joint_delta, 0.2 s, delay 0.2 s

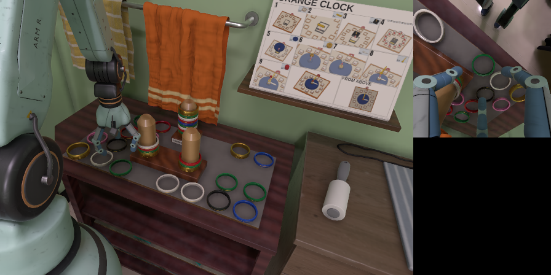R joints -16 21 132 -7 20 -76, 327 100 877, 0 0 -100, -14 99 0, 80, tips 0 -48 146, 41 24 146, -41 24 147. Torso joints 281. Base. Camera -165 -337 1411, 75 24 -62, 36 -93 8

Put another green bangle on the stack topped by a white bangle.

R495600491442410593502t500499500i501501500m499501500
